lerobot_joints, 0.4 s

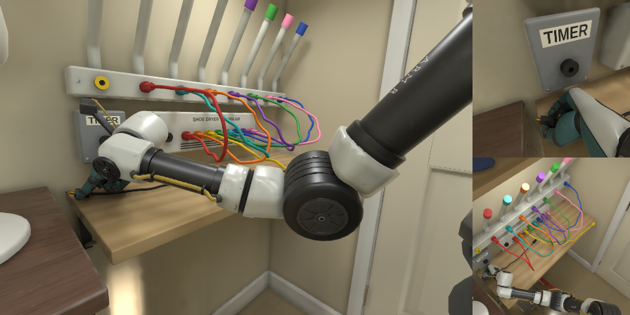R joints 30 21 77 -7 -55 92, 649 -447 794, 65 21 -73, 26 -97 -4, 12, tips 15 28 124, 15 65 125, 7 43 74, -10 40 66, -21 39 60. Torso joints 255. Base. Camera 290 5 979, 6 -98 -20, -100 -7 3
{"j1.pos": 30.4, "j2.pos": 20.5, "j3.pos": 77.2, "j4.pos": -7.1, "j5.pos": -55.4, "j6.pos": 92.1, "grip.pos": 12, "thumb_x.pos": 15.3, "thumb_y.pos": 27.6, "thumb_z.pos": 124.1, "index_x.pos": 15.3, "index_y.pos": 65.1, "index_z.pos": 124.9, "middle_x.pos": 6.7, "middle_y.pos": 43.2, "middle_z.pos": 74.1, "ring_x.pos": -9.8, "ring_y.pos": 40.0, "ring_z.pos": 66.3, "little_x.pos": -21.0, "little_y.pos": 38.7, "little_z.pos": 59.9, "t1.pos": 255.4, "forward.pos": 0.0, "left.pos": 0.0, "turn_left.pos": 0.0}

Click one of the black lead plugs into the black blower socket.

{"j1.pos": 30.5, "j2.pos": 20.4, "j3.pos": 77.2, "j4.pos": -6.8, "j5.pos": -55.7, "j6.pos": 92.0, "grip.pos": 6, "thumb_x.pos": 15.3, "thumb_y.pos": 31.6, "thumb_z.pos": 124.1, "index_x.pos": 15.7, "index_y.pos": 61.0, "index_z.pos": 125.2, "middle_x.pos": 6.6, "middle_y.pos": 43.2, "middle_z.pos": 74.0, "ring_x.pos": -9.9, "ring_y.pos": 40.3, "ring_z.pos": 65.6, "little_x.pos": -20.7, "little_y.pos": 38.5, "little_z.pos": 60.2, "t1.pos": 255.2, "forward.pos": 0.0, "left.pos": 0.0, "turn_left.pos": 0.0}
